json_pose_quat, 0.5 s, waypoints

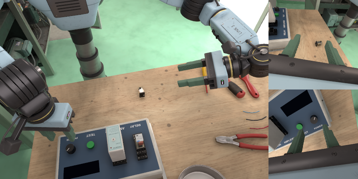R 589 -42 1053, 0 2 -100, -26 -97 -2, 46. L 478 331 1079, -32 -88 -36, -93 36 -5, 62. Camera 835 123 1487, -63 10 -77, 20 98 -4
{"right": {"position": [0.589, -0.042, 1.053], "rotation": [0.008, -0.992, 0.129, 0.000], "gripper": 0.046}, "left": {"position": [0.478, 0.331, 1.079], "rotation": [0.456, 0.455, -0.686, 0.337], "gripper": 0.062}}

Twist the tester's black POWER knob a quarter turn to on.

{"right": {"position": [0.588, -0.043, 1.014], "rotation": [0.004, -0.991, 0.131, 0.005]}, "left": {"position": [0.478, 0.331, 1.080], "rotation": [0.457, 0.455, -0.686, 0.337]}}
